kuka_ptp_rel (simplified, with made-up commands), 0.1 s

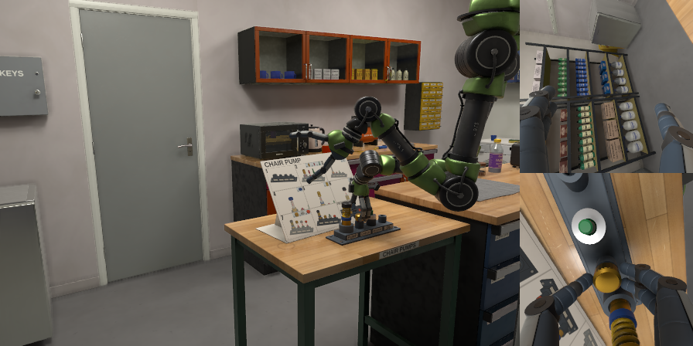R joints -39 11 89 -38 -90 -106, 484 21 80, -2 1 -100, -79 62 2, 34, tips 0 -26 145, 12 26 146, -12 26 146. L joints 23 2 138 1 -110 0, 527 412 367, 87 36 -34, -31 -14 -94, 126, tips 0 75 145, 12 -74 147, -12 -74 147. Torso joints 814. Base. Camera -13 1423 537, 56 -81 -19, -82 -57 -2

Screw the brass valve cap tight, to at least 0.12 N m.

R: PTP_REL {A1 1.52, A2 -1.37, A3 1.69, A4 6.76, A5 5.55, A6 -12.54}
R: GRIP(37.1)
L: PTP_REL {A1 -0.02, A2 0.02, A3 -0.05, A4 -0.02, A5 0.01, A6 0.01}
